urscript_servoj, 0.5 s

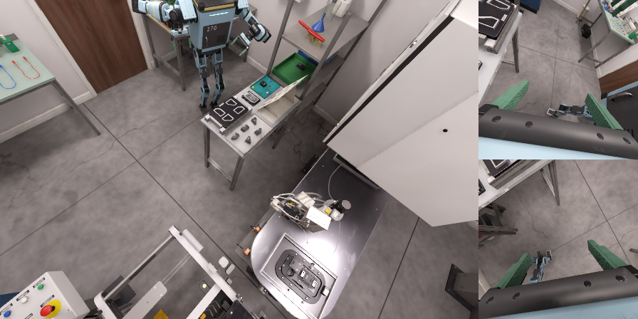R joints 54 108 -22 139 -74 82 41, 279 -393 314, 28 0 -96, -1 -100 0, 110. L joints 61 37 -41 124 -89 77 -1, 365 47 257, -1 -76 -65, -95 -18 24, 110. Torso joints 505. Base. Camera 1686 -881 1337, -33 34 -88, 50 85 14
servoj([0.9505, 1.8890, -0.3768, 2.4344, -1.2971, 1.4371, 0.7187]) # right
rq_move(0) # right
servoj([1.0677, 0.6460, -0.7239, 2.1586, -1.5544, 1.3410, -0.0232]) # left
rq_move(0) # left
set_torso([0.505])
set_base([0.000, 0.000, 0.0000])

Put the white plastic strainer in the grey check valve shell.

servoj([0.9571, 1.8955, -0.3838, 2.4362, -1.2939, 1.4331, 0.7152]) # right
servoj([1.0682, 0.6462, -0.7240, 2.1632, -1.5564, 1.3406, -0.0190]) # left
set_base([0.043, -0.090, -0.1449])
